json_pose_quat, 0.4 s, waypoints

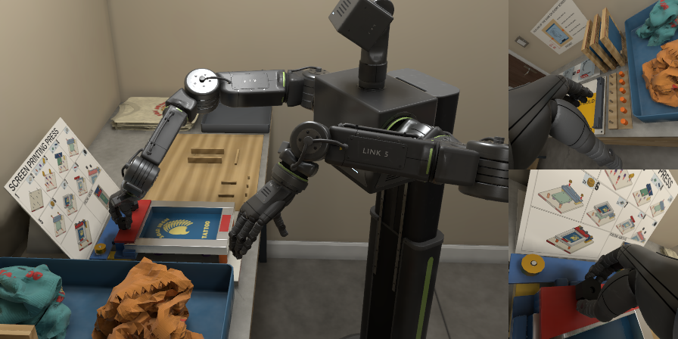R 632 -257 116, 0 0 -100, 35 -94 0, 27, tips 13 19 104, 20 58 105, 4 59 105, -8 35 48, -18 34 43. L 502 285 360, 0 0 -100, -100 0 0, 81, tips 13 10 103, 18 -89 104, 3 -90 105, -11 -90 102, -24 -88 86. Base. Camera 872 1029 962, -38 -79 -48, -89 45 -2
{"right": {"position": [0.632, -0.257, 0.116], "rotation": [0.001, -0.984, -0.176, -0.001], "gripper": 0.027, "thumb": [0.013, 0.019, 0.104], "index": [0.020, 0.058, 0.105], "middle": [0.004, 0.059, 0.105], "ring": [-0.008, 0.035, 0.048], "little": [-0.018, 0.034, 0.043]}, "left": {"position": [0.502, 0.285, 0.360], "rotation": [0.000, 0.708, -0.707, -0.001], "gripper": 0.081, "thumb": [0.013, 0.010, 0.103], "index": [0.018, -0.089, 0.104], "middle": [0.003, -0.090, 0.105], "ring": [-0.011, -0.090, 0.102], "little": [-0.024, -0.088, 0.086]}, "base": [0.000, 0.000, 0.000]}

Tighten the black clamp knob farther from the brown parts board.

{"right": {"position": [0.632, -0.255, 0.117], "rotation": [0.001, -0.998, -0.066, -0.001], "gripper": 0.012, "thumb": [0.015, 0.046, 0.095], "index": [0.018, 0.042, 0.100], "middle": [0.005, 0.044, 0.099], "ring": [-0.008, 0.035, 0.047]}, "left": {"position": [0.501, 0.286, 0.360]}}
